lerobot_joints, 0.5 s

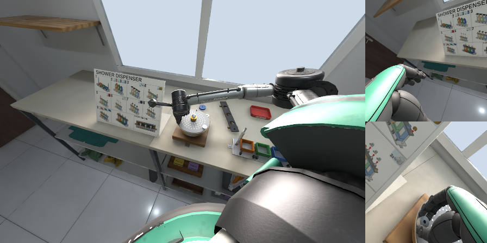R joints 77 63 -94 120 38 -84 100, 457 -261 111, 0 0 -100, 81 -59 0, 13, tips 15 32 124, 23 60 125, 6 61 126, -10 41 57, -22 41 52. L joints 89 66 -52 132 79 -100 60, 381 196 391, 0 0 -100, -100 0 0, 96, tips 15 12 123, 21 -106 124, 4 -106 125, -13 -107 122, -28 -104 102. Torso joints 356. Base. Head -32 45. Camera 82 -43 555, 58 -37 -72, -53 -85 2
{"right_j1.pos": 76.9, "right_j2.pos": 63.2, "right_j3.pos": -93.9, "right_j4.pos": 120.0, "right_j5.pos": 38.1, "right_j6.pos": -83.8, "right_j7.pos": 100.2, "right_grip.pos": 14, "right_thumb_x.pos": 15.2, "right_thumb_y.pos": 32.2, "right_thumb_z.pos": 124.2, "right_index_x.pos": 23.4, "right_index_y.pos": 59.6, "right_index_z.pos": 125.5, "right_middle_x.pos": 6.2, "right_middle_y.pos": 61.4, "right_middle_z.pos": 125.7, "right_ring_x.pos": -9.8, "right_ring_y.pos": 41.3, "right_ring_z.pos": 57.4, "right_little_x.pos": -21.6, "right_little_y.pos": 40.8, "right_little_z.pos": 52.0, "left_j1.pos": 89.0, "left_j2.pos": 65.9, "left_j3.pos": -52.3, "left_j4.pos": 132.4, "left_j5.pos": 79.0, "left_j6.pos": -100.4, "left_j7.pos": 60.3, "left_grip.pos": 100, "left_thumb_x.pos": 15.1, "left_thumb_y.pos": 12.0, "left_thumb_z.pos": 123.1, "left_index_x.pos": 21.1, "left_index_y.pos": -105.7, "left_index_z.pos": 124.2, "left_middle_x.pos": 4.0, "left_middle_y.pos": -106.2, "left_middle_z.pos": 125.3, "left_ring_x.pos": -12.5, "left_ring_y.pos": -106.9, "left_ring_z.pos": 121.6, "left_little_x.pos": -28.1, "left_little_y.pos": -104.4, "left_little_z.pos": 102.2, "t1.pos": 356.4, "forward.pos": 0.0, "left.pos": 0.0, "turn_left.pos": 0.0, "pan.pos": -31.9, "tilt.pos": 45.0}

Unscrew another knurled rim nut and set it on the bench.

{"right_j1.pos": 79.9, "right_j2.pos": 77.6, "right_j3.pos": -97.4, "right_j4.pos": 117.3, "right_j5.pos": 60.5, "right_j6.pos": -40.6, "right_j7.pos": 30.8, "right_grip.pos": 0, "right_thumb_x.pos": 16.2, "right_thumb_y.pos": 52.2, "right_thumb_z.pos": 117.2, "right_index_x.pos": 22.4, "right_index_y.pos": 48.6, "right_index_z.pos": 121.5, "right_middle_x.pos": 5.2, "right_middle_y.pos": 50.3, "right_middle_z.pos": 120.7, "right_ring_x.pos": -9.8, "right_ring_y.pos": 42.6, "right_ring_z.pos": 55.8, "right_little_x.pos": -21.6, "right_little_y.pos": 41.8, "right_little_z.pos": 51.0, "left_j1.pos": 88.8, "left_j2.pos": 66.0, "left_j3.pos": -52.3, "left_j4.pos": 132.5, "left_j5.pos": 78.9, "left_j6.pos": -100.3, "left_j7.pos": 60.3, "left_grip.pos": 100, "left_thumb_x.pos": 15.1, "left_thumb_y.pos": 12.0, "left_thumb_z.pos": 123.1, "left_index_x.pos": 21.1, "left_index_y.pos": -105.7, "left_index_z.pos": 124.2, "left_middle_x.pos": 4.0, "left_middle_y.pos": -106.2, "left_middle_z.pos": 125.3, "left_ring_x.pos": -12.5, "left_ring_y.pos": -106.9, "left_ring_z.pos": 121.6, "left_little_x.pos": -28.1, "left_little_y.pos": -104.4, "left_little_z.pos": 102.2, "t1.pos": 357.3, "forward.pos": 0.0, "left.pos": 0.0, "turn_left.pos": 0.0, "pan.pos": -31.9, "tilt.pos": 44.9}
